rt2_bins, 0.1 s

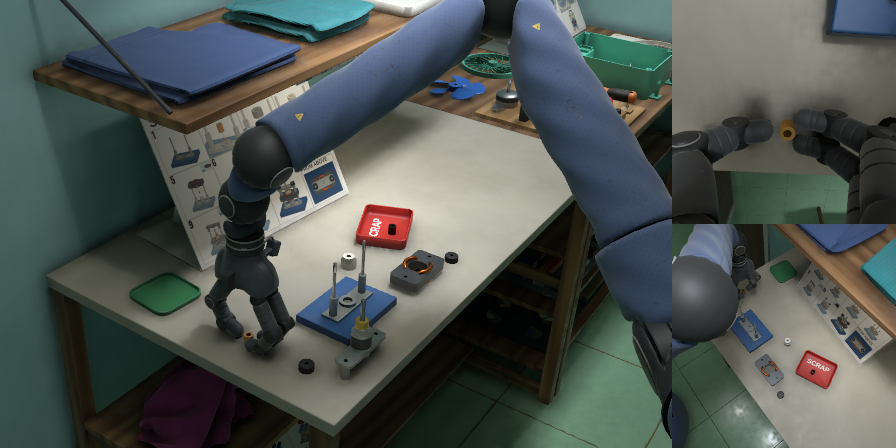R 660 -528 6, 0 0 -100, -79 61 0, 20, tips 0 -22 159, 15 21 160, -15 20 160. Base. Camera 592 629 904, -5 -86 -50, -100 4 3

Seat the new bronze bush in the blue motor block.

0 128 128 128 128 128 128 239 128 128 128 128 128 128 128 127 128 128 128 128
